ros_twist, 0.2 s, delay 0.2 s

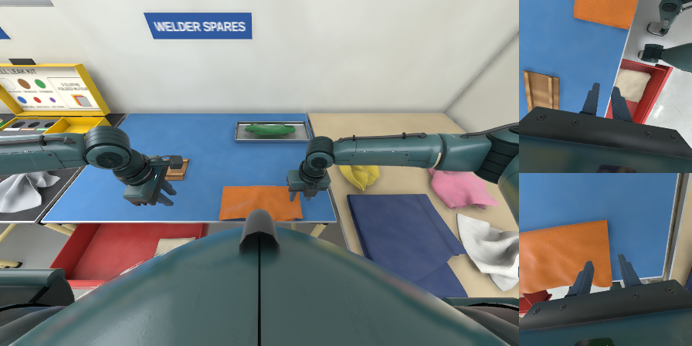R 398 -134 840, 2 4 -100, 7 -100 -4, 44. L 353 252 915, 9 -9 -99, -100 0 -9, 22. Base. Head 0 52. Camera 105 0 1337, 62 0 -78, 0 -100 0

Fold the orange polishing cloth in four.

right_twist: {linear: {x: 0.001, y: 0.001, z: -0.009}, angular: {x: 0.02, y: 0.04, z: -0.11}}
right_gripper: {position: 0.044}
left_twist: {linear: {x: 0.000, y: 0.000, z: 0.000}, angular: {x: 0.00, y: 0.00, z: 0.00}}
left_gripper: {position: 0.022}
cmd_vel: {linear: {x: 0.000, y: 0.000}, angular: {z: 0.00}}
head: {pan: 0.00, tilt: 0.00}
